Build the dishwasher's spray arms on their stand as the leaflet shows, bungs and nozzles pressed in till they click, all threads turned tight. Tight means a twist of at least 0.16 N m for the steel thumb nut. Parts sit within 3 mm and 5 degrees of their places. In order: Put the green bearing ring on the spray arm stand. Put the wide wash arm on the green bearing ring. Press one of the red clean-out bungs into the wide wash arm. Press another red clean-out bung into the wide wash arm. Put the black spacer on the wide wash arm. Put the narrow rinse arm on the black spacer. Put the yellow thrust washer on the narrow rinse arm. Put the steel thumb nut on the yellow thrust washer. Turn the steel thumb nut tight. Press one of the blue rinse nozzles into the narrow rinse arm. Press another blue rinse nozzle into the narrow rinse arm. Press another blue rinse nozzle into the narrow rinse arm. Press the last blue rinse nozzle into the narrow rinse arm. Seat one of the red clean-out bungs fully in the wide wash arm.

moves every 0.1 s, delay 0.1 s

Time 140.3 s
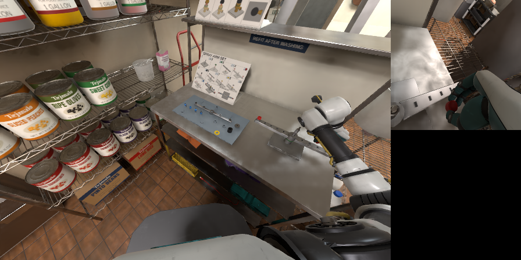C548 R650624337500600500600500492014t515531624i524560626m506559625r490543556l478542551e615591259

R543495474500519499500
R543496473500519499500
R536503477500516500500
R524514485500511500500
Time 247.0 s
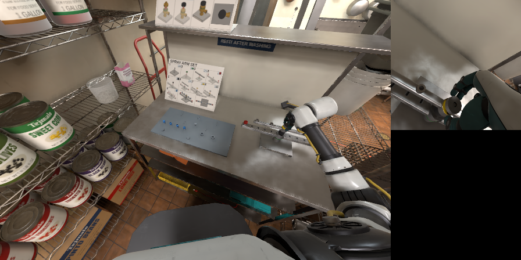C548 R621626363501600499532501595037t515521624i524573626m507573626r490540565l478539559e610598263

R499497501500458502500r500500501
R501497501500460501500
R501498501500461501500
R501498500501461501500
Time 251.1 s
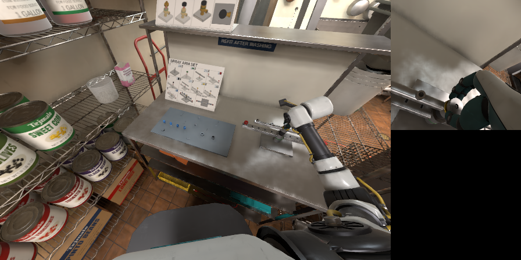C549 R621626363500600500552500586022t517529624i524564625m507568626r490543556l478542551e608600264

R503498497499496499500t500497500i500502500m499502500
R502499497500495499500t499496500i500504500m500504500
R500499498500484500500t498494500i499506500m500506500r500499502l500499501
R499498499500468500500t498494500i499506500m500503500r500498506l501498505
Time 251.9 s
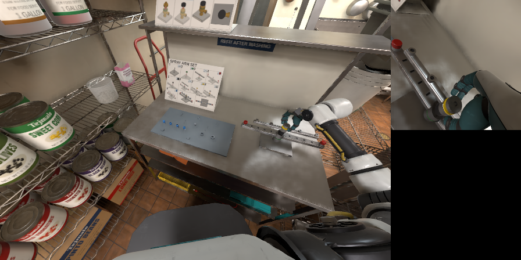C548 R621626363500600499492501600039t516520624i523574625m506574626r490541561l478540556e617588260

R499497501500460500500r500500502l501499503
R499498500500459501500t499500500r500500502
R498498499501461501500
R497498499501475501500r500500502
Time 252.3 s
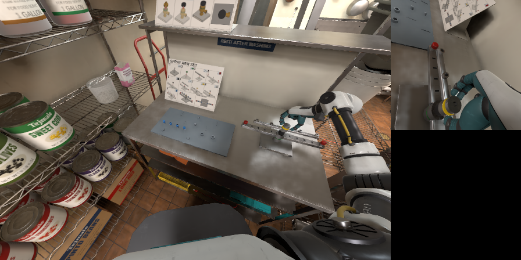C548 R622626363500600500435500576038t515520624i524574625m506574626r490541564l479539560e611588273

R497498499500490500500r500499501
Rr500499501
hold
hold
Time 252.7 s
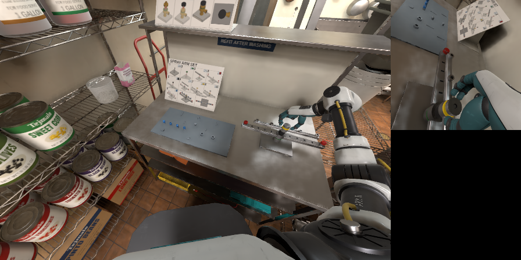C548 R621626363500600500428500570038t515520624i524574625m506574626r490540566l479539560e609588276

hold
hold
R500498500
R500498500
hold
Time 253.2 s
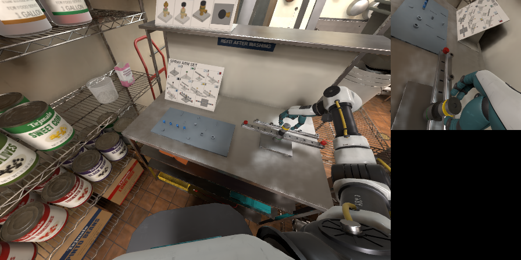C548 R622626364500600500428500570038t515520624i524574625m506574626r490540566l479539560e609588277

hold
R499498499500501500500t500504500i500496500m500494499
R499498499500502500500
R498498499500503500500i500496500m500494499
R498498499501503500500t500503500i500496500m500495500
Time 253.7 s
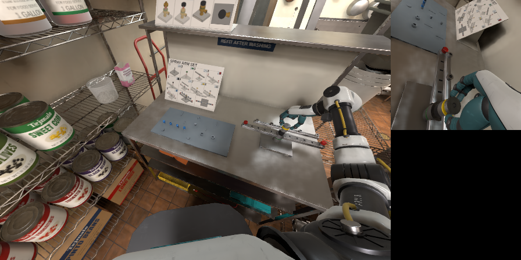C548 R622626364500600499430500571031t515524624i524570625m506568625r490540566l479539560e609588277

R499498498500504500500t500503500i500496500
R500498498500504500500t500498500i500496500m500496500
R500498499500509499500t500499500i500501500m500499500
R500499499500514499500t502516496i499493498m500492497r500500499l500501499
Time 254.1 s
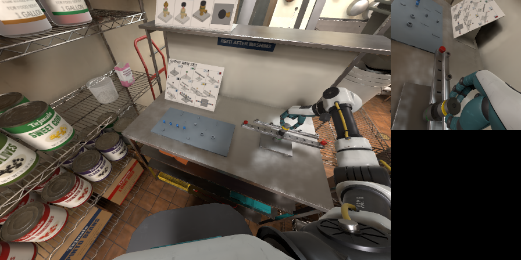C549 R622626364500600500436500577028t515523624i524567625m506565626r490540566l479539560e611588273

R500499498500516500500t504534488i498485495m499485493r500500497l500500497
R499498498500517500500t506543480i497479492m499479489
R498498499500517500500t507540481i497479492r500500497l501500497
R499497499501517500500t509540481i497477492m500479490r500500497
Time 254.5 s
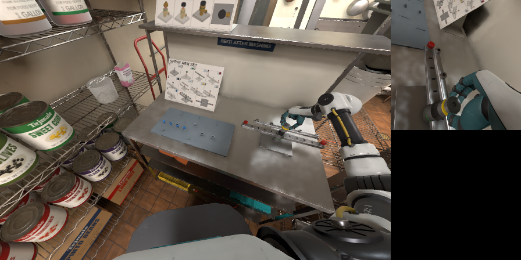C548 R622626364500600499453501588021t511529623i524566625m505563624r491540563l479539557e613588268

R499497499501517500500l501501498
R499497499500517500500r500500497l500500498
R498497499500517500500t513540480m497478489l500500498
R499497499500517500500t515540480r499501497l500500498
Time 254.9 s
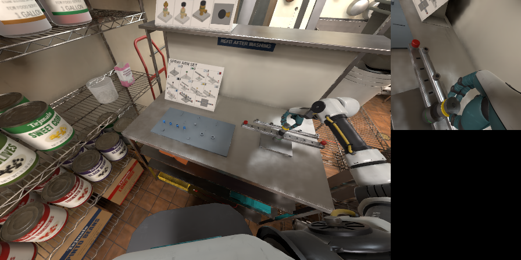C549 R622626364500600500475500597020t508529623i527563625m510564625r491540559l479539554e616587263

R499498498500517500500
R499497498500517499500t518541480m493477489l500501499
R499497498500517499500
R498497497500516500500t520540480m493477488r500501499l500501499
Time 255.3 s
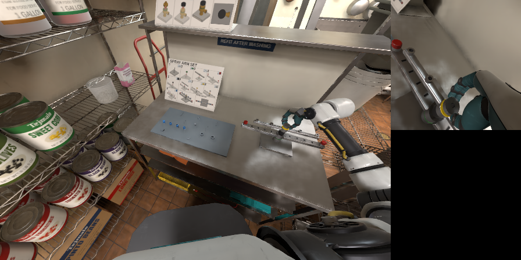C549 R622626364500600500499500600018t506530622i527563625m512563625r490541557l479540552e617587260

R497497497500511500500t521539479i494479491l500501499
Rt521537480i493477490r500501499
Rt511533483i494481492m496488494r500502499l500501499
Ri495479492m498497499
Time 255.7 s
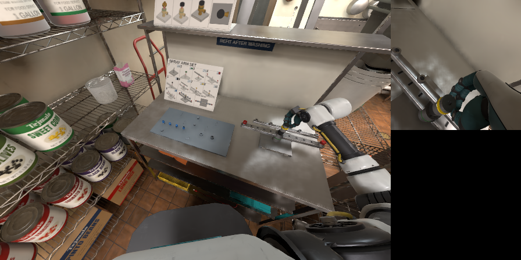C549 R623626364501600500512500599004t510537621i524565625m507548618r490542556l478541551e615589259

Rt510535482i496473490m498491497
Rt507518493i499486496m499495498
Rt502499500i501500500m500499499r500499500
Rt502497500i501502500m501502499
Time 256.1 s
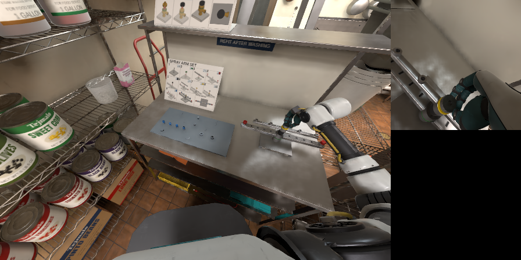C548 R623626363501600500512500599004t507538621i524566626m506549620r490543556l478542551e615589259

R492498500t502496500i500504500m502504500
Rt504488501i500509499m502516502r500499502l501498502
Rt506481502i499514499m503527504r500499504l500499503
R491497501t506484503i500508500m501530506l501498506
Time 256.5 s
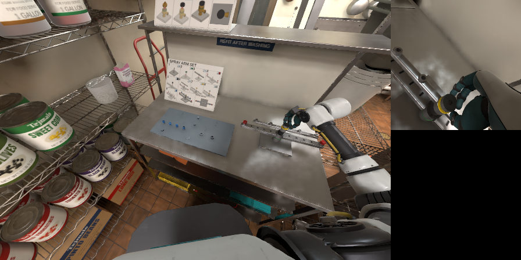C548 R623626363501600500512500599020t510529622i524574625m507554618r490542557l478541552e615589260

Rt503492502i500499500m500528505r500499506l500500504
Ri500496500m498506502l500500502
Rt501501500m498496501r500499505l500500502
Rm499492500r500500502
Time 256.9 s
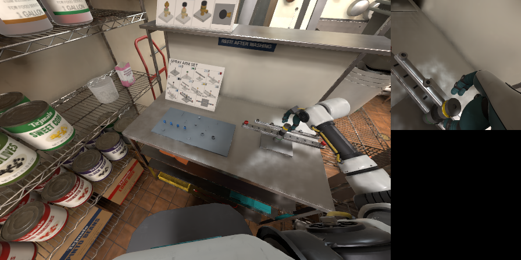C548 R622626364500600500511500599047t514517624i524577625m507582625r490540563l478540556e617589259

Rr500500502
R498493499m500498500l500500501
R498483499
R490477501500501500500
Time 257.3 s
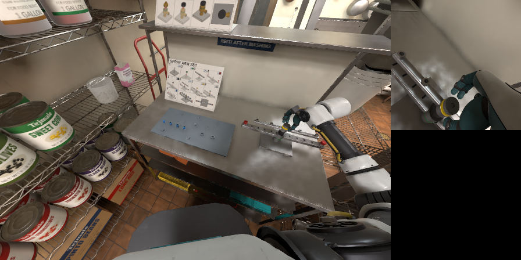C548 R622625364500600500511500599043t515518624i524576625m506576625r490540566l478540558e616589260

R475479505500505500500l501499501
R461485508500508500500
R454490510500509500500
R452493511499509500500
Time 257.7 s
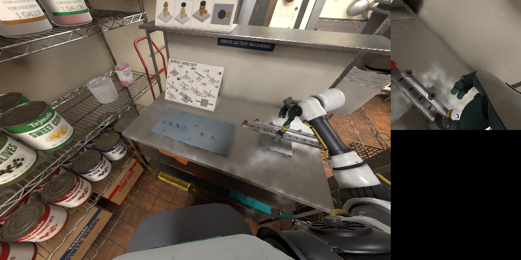C548 R612617366500600500519500598043t515518624i524576625m506576625r490540566l479539559e612593264

R452494511499510500500
R457495509500509500500
R467496506500507499500
R479497503500504499500
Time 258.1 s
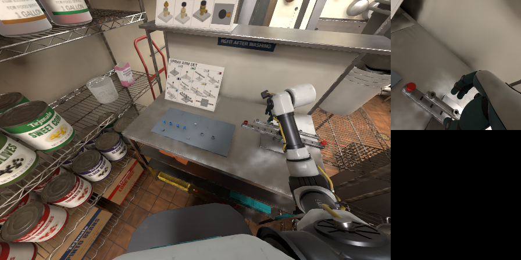C549 R594616370500600500531500595043t515518624i524576625m506576625r490540566l479539559e591609277

hold
hold
R500498499
hold
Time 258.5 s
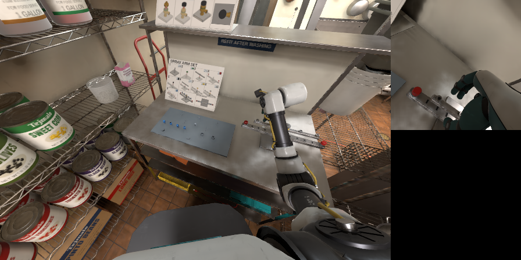C548 R591615371500600500534500594043t515518624i524576625m506576625r490540566l479539559e583612281

hold
hold
B501504502
B503514508
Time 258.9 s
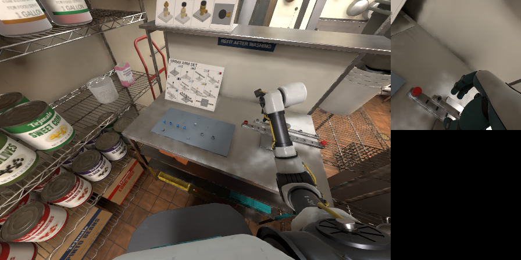C548 R590615371500600500534500594043t515518624i524576625m506576625r490540566l479539559e582612281

B505528516
B507542524
B509552530
B510557533
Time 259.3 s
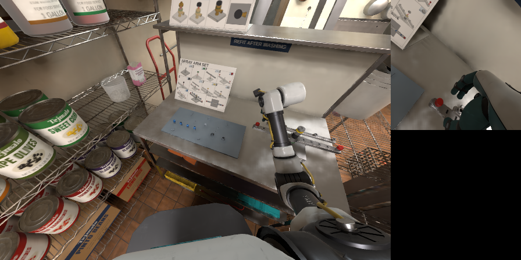C548 R588615370500600500533500594043t515518624i524576625m506576625r490540566l479539559e583612281

B510556533
B509551530
B507542525
R505499497500500501500 B505529518
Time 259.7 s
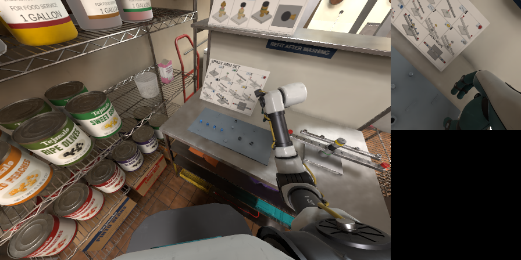C549 R591615370501600500533500594043t515518624i524576625m506576625r490540566l479539559e588612280

B503514509
hold
hold
R501500500
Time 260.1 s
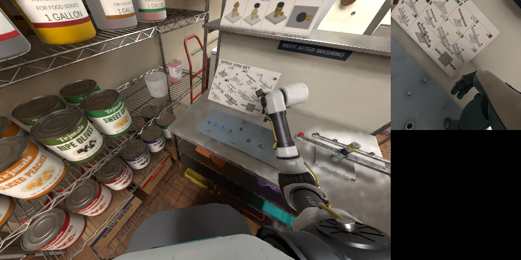C548 R592615370500600500534500594043t515518624i524576625m506576625r490540566l479539559e585611281

hold
hold
hold
hold
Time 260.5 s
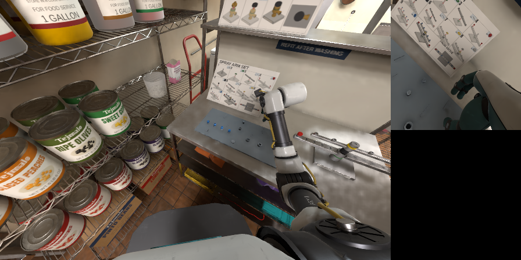C548 R590615371500600500533500594043t515518624i524576625m506576625r490540566l479539559e583612281

hold
R491506501500502500500t500502500i500498500m500498500
R480515503500504500500t500504500i500495500m500495500
R469524506500505500500
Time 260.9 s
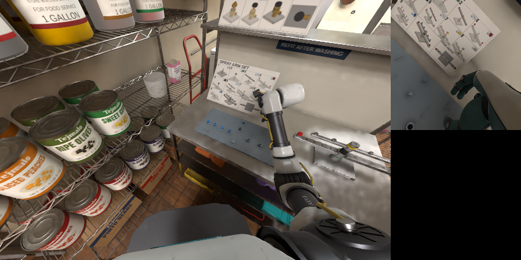C548 R587619371499600500536501593039t515520624i524574625m506574625r490540566l479539559e577614282

R463530507500507500500t500503500i500495500m500496500
R460533507500508500500t500503500i500495500m500496500
R461533507500508499500i500496500m500496500
R462533507500507499500t500503500
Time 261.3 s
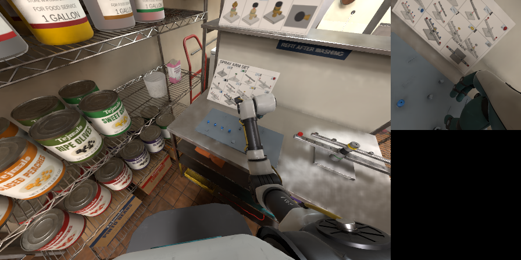C549 R574630374499600499544501590031t515523624i524568625m506569625r490540566l479539559e562620283

R462532507501507500500t500503500i500499500
R468527506501506500500t500502500i500499500m500499500
R476519504500505500500t501511497i499493498m500494498r500500498l500500499
R487509502t500503500i500498500m500498500r499500500l500501500
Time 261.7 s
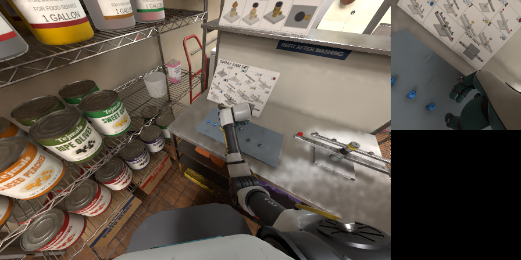C548 R560643377500600500552500585025t515526624i524566625m506566625r490540566l479539559e545623281

R495502500t501511498i499495499m500495499r500500498l500501498
Rt499495502i500504501m500504501r500500501l500500501
Rm500504501
Ri501504501m500504501
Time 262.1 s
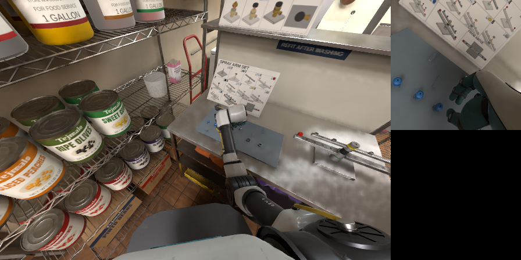C548 R558645378500600500554501584021t515529624i523565625m506566625r490540566l479539559e542622281

R496503501
R491511504
R490517504501500499500
R494518503
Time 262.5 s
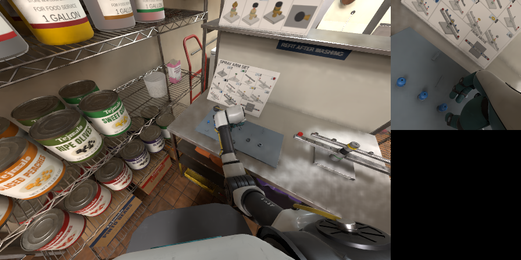C548 R556649379500600500554500584025t515527625i524567625m506567625r490540566l479539560e540622281

R497514500
hold
hold
R499498499
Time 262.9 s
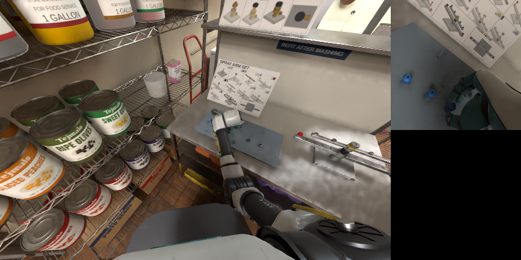C548 R555653379500600500554500584025t515527625i524567625m506567625r490540566l479539560e540623280

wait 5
R499498500
hold
R499498499
hold
Rt500506500i500495500m500495500
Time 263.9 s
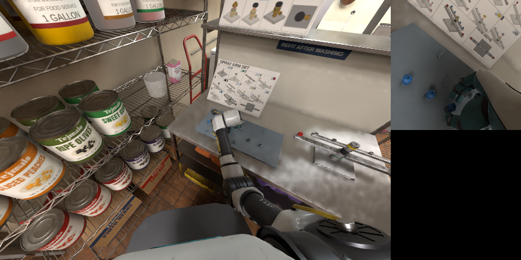C548 R555653380500600500554500584025t515527625i524567625m506567625r490540566l479539560e540623280

hold
Rt500506500i500494500m500495500
Rt500505500i500494500m500495500
Rt500505500i500494500m500495500
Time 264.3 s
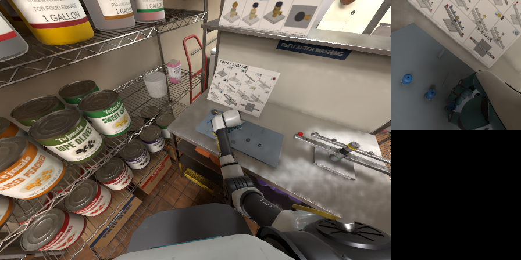C548 R555653380500600500554500584013t515532625i524561626m506561625r490540566l479539560e540623280

Rt500500499i500494500m500495500
Ri500497500m500495500
Rt501507498i499497499m500499499
Rt502515496i499496498m500498498r500500498l500500498
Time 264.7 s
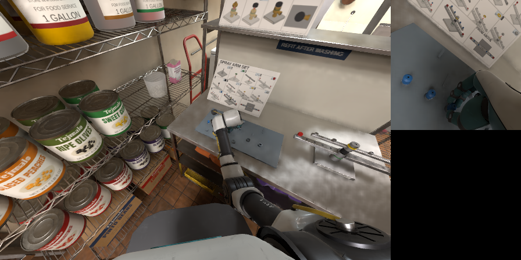C548 R555653380500600500554500584009t515532624i524556626m506556626r490540566l479539560e540623280

Rt502521494i498493497m500495497r500500497l501500497
R499497499t502519494i498491496m499492496r500500497
R499493499r500500497l501501497
R500488500i498490496r500500497
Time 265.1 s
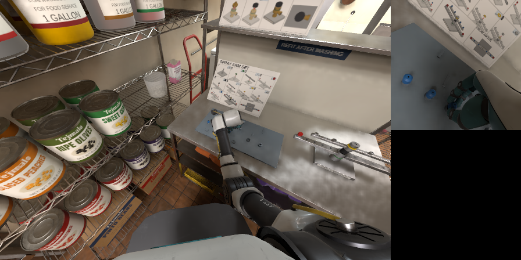C548 R555653380500600500554500584006t515536624i524556626m506557625r490540563l479539557e540623280

R500484500r500500497l500500498
R502482499500501500500r500500497l500500498
R511483494500505500500
R525485490500510500500r500501497l500501498
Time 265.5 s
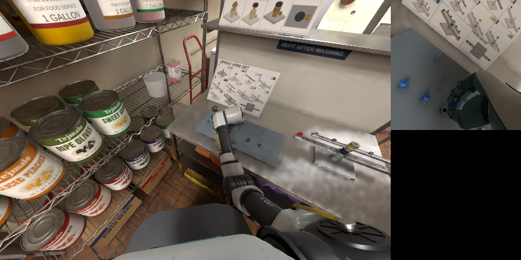C549 R556647379500600500555500584004t515537624i525556625m505557625r490540559l479540554e540622282

R539485486500515500500
R548484484500518500500
R552483483500519500500t501514495r499501499l500501499
R552482483500520500500
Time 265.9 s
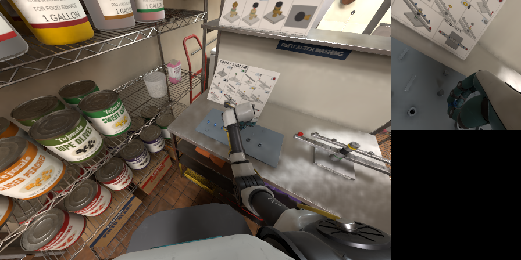C548 R573642374500600501572500570002t516539624i525555625m505557625r490541557l479541552e549622282

R551481483500520500500
R551481483499520500500i497492497m501491496r500502499
R552481483499520500500
R552482483500520500500t500513495m500492496
